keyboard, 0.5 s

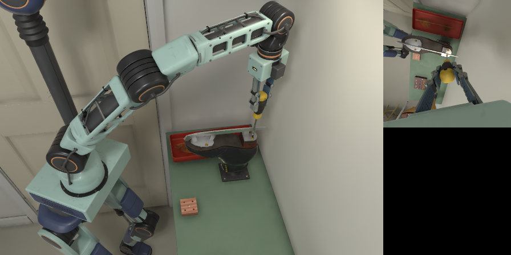R 210 693 694, 3 100 -1, 81 -2 59, 32. Base. Camera 1891, 0 76 65, 100 0 0

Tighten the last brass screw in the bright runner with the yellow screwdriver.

> f5 e8 x31
